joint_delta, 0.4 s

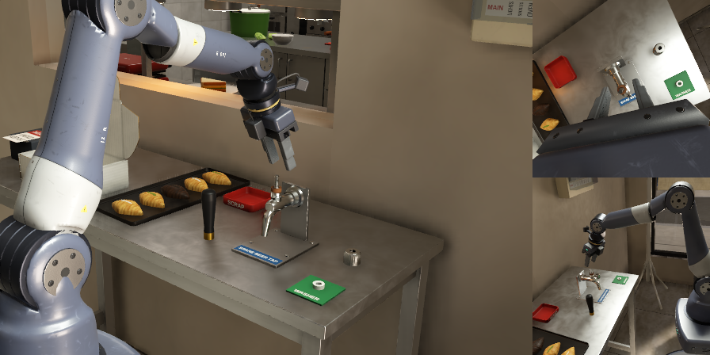R joints 10 28 76 -6 54 -163, 595 -110 198, 36 -15 -92, -41 -91 -1, 42. Torso joints 483. Base. Camera -499 -627 576, 84 42 -33, 46 -89 3

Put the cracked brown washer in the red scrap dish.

R489500538488450515500 B500500500
